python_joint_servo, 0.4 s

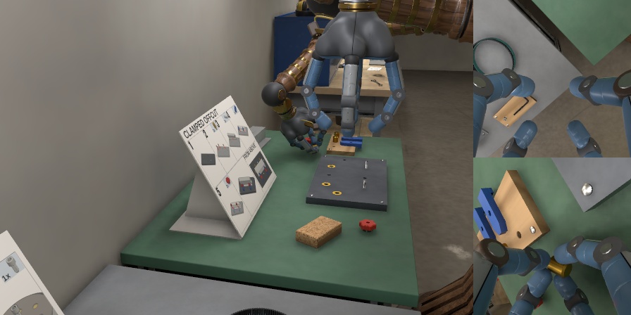R joints 20 86 -116 80 98 -104 56, 608 -200 857, -43 -51 -74, 88 -6 -47, 17, tips 0 -17 175, 21 -4 176, -4 20 177, -13 0 173. L joints 0 99 77 106 -102 -100 -18, 439 680 1183, 0 0 -100, 0 -100 0, 60, tips 0 40 179, 40 0 179, 0 -40 179, -39 0 179. Torso joints 331. Base. Camera 395 1501 1397, 27 -91 -33, -96 -28 -1
right.servo_j([0.352, 1.495, -2.032, 1.401, 1.704, -1.822, 0.972])
right.gripper.move(0.017)
right.move_thumb(0.000, -0.017, 0.175)
right.move_index(0.021, -0.004, 0.176)
right.move_middle(-0.004, 0.020, 0.177)
right.move_ring(-0.013, 0.000, 0.173)
left.servo_j([0.000, 1.726, 1.338, 1.855, -1.782, -1.748, -0.320])
left.gripper.move(0.060)
left.move_thumb(0.000, 0.040, 0.179)
left.move_index(0.040, 0.000, 0.179)
left.move_middle(0.000, -0.040, 0.179)
left.move_ring(-0.039, 0.000, 0.179)
torso.move(0.331)
base.move(0.000, 0.000, 0.000)

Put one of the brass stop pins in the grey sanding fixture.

right.servo_j([0.347, 1.584, -2.071, 1.442, 1.801, -1.782, 0.963])
right.gripper.move(0.005)
right.move_thumb(0.000, -0.019, 0.176)
right.move_index(0.017, 0.000, 0.174)
right.move_middle(0.000, 0.016, 0.175)
right.move_ring(-0.015, 0.000, 0.174)
left.servo_j([0.000, 1.727, 1.336, 1.855, -1.783, -1.749, -0.320])
left.move_ring(-0.040, 0.000, 0.179)
torso.move(0.330)
